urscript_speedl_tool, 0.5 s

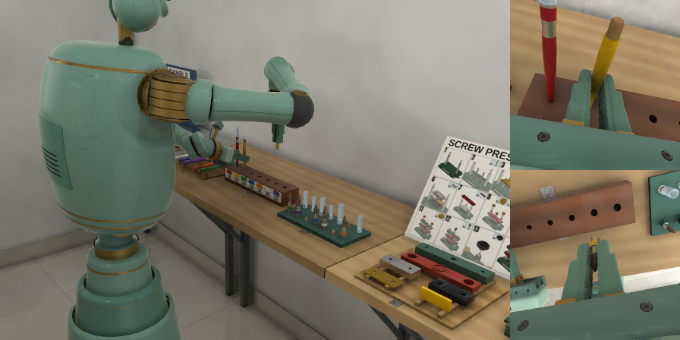R 76 445 1578, 0 100 0, 63 0 -78, 8. L -31 552 1710, 73 37 58, 62 0 -78, 10. Base. Camera 647, 0 33 94, 100 -1 0

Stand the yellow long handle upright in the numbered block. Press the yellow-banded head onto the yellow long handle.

speedl(in_tool([0.000, 0.000, 0.000, 0.00, 0.00, 0.00]), a=5) # right
rq_move(255) # right
speedl(in_tool([-0.007, 0.000, 0.003, 0.00, 0.00, 0.00]), a=5) # left
rq_move(207) # left
set_base([0.000, 0.000, 0.000])
